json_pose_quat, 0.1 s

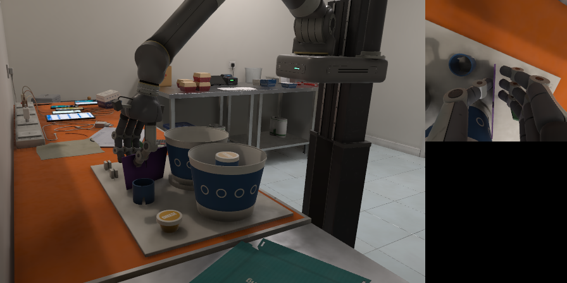R 703 187 100, 23 4 -97, 53 -85 8, 12, tips 0 -19 176, 30 16 177, 0 16 178, -30 16 178. Base. Camera 759 1104 398, -28 -92 -27, -96 29 3
{"arm": {"position": [0.703, 0.187, 0.100], "rotation": [0.010, 0.954, 0.278, 0.115], "gripper": 0.012, "thumb": [0.000, -0.019, 0.176], "index": [0.030, 0.016, 0.177], "middle": [0.000, 0.016, 0.178], "ring": [-0.030, 0.016, 0.178]}, "base": [0.000, 0.000, 0.000]}

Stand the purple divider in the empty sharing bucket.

{"arm": {"position": [0.697, 0.181, 0.100], "rotation": [-0.007, 0.947, 0.269, 0.173], "thumb": [0.000, -0.018, 0.176], "index": [0.030, 0.015, 0.177], "middle": [0.000, 0.017, 0.178]}}
